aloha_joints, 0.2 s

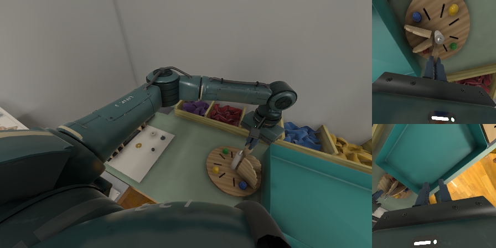R joints 145 74 -125 114 -70 101 -112, 360 -357 1101, -1 1 -100, -51 -86 0, 24. L joints 90 3 -92 76 90 -88 -138, 468 -55 954, 0 0 -100, 51 86 0, 4. Torso joints 397. Base. Head 26 43. Camera 104 36 1330, 66 32 -68, 44 -90 0
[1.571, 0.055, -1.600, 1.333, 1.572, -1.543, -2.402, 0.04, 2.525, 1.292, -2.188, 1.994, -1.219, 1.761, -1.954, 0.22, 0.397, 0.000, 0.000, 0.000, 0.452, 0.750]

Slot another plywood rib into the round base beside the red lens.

[1.570, 0.056, -1.620, 1.336, 1.576, -1.522, -2.399, 0.00, 2.529, 1.289, -2.184, 1.990, -1.212, 1.768, -1.954, 0.22, 0.393, 0.000, 0.000, 0.000, 0.450, 0.747]
